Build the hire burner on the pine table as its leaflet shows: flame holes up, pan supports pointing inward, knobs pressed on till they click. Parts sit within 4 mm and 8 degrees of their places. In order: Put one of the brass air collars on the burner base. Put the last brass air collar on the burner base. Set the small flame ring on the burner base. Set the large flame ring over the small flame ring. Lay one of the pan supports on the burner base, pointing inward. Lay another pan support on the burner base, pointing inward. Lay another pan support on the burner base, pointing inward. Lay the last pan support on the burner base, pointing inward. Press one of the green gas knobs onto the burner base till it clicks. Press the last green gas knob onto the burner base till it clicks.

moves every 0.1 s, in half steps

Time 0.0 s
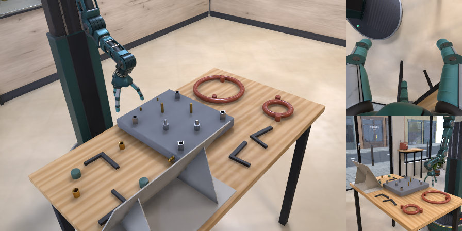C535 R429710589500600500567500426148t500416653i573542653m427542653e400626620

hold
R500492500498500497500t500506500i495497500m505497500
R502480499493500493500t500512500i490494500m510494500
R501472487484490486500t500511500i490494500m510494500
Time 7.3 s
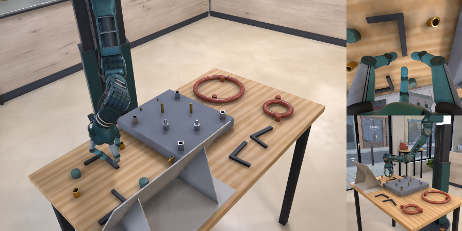C535 R435688463505599510599494514037t500473652i523513653m477513652e436634524

R448490443494448499500
R441486436492442498500
R441486436492442498500
R444488436491442501500
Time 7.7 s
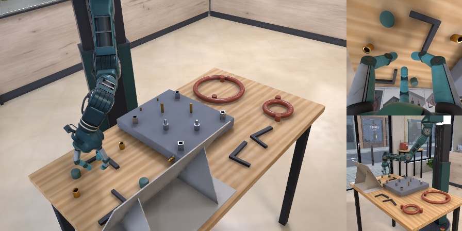C535 R424686450503600507586493551037t500473652i523513653m477513652e431632520

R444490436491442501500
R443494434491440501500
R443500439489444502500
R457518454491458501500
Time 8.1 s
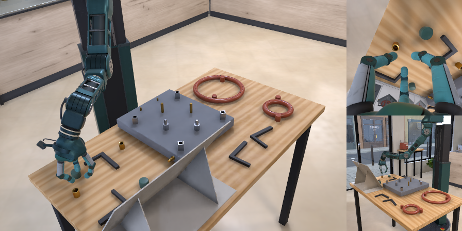C535 R412685436500600503558498582037t500473652i523513653m477513652e425628515

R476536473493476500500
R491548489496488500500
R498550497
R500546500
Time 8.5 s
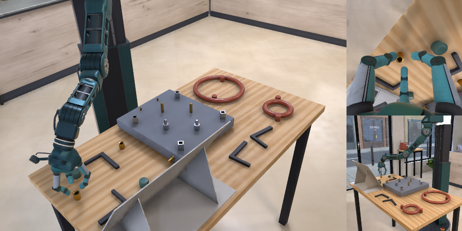C535 R409692433500600500548500588037t500473652i523513653m477513652e422626513

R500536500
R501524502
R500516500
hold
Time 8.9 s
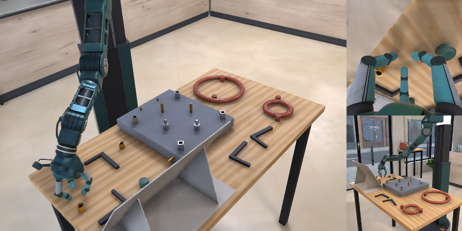C535 R409699433500600500548500588037t500473652i523513653m477513652e422625512

hold
hold
R501486502
R500470500
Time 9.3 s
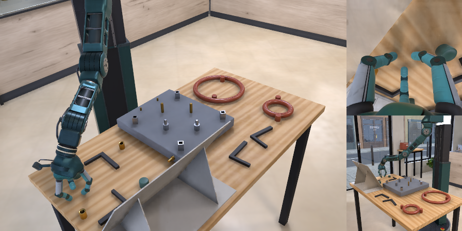C535 R409699433500600500548500588037t500473652i523513653m477513652e422625512

R500454500
R501448502
R501464502
hold
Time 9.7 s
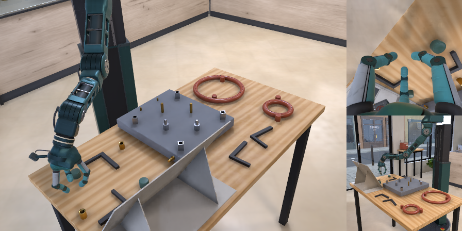C535 R409690433500600499548501588037t500473652i523513653m477513652e422627514

hold
hold
hold
hold
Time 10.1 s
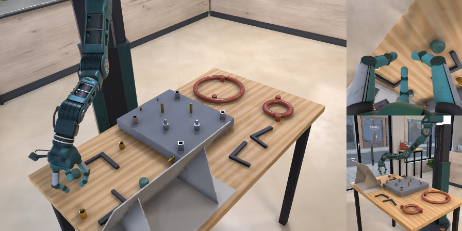C535 R409690433500600500548500588037t500473652i523513653m477513652e422627514

R505492504506502499500
R508484509510504496500
R510478513512506497500
R510480513512506497500
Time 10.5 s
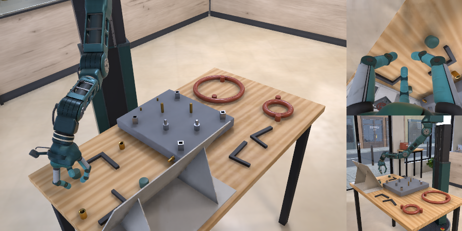C535 R410686435502600506551494586037t500473652i523513653m477513652e423625513

R507486507
hold
R501498502
hold
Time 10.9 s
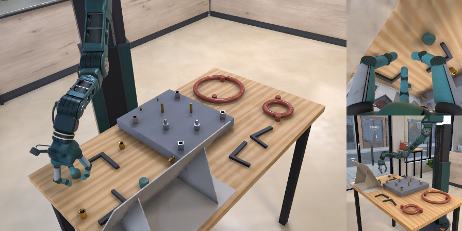C535 R411685436502600508551492585037t500473652i523513653m477513652e423625512

R500500500
B500500499
B502500489
B505500472
R497500499 B508500455
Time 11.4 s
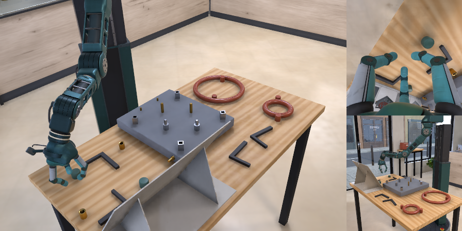C535 R408685436502600508553492584037t500473652i523513653m477513652e420625511

B510500446
R496502498 B510500446
B508500456
B505500472
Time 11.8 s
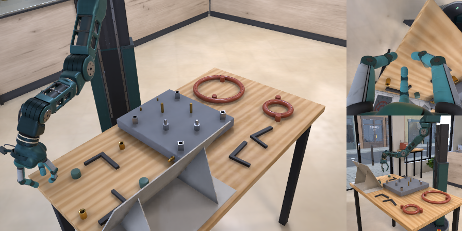C535 R383686435504600508566491574037t500473652i523513653m477513652e410625508

R504498502 B504500492
B511500514
B525501535
R506502494 B539502554
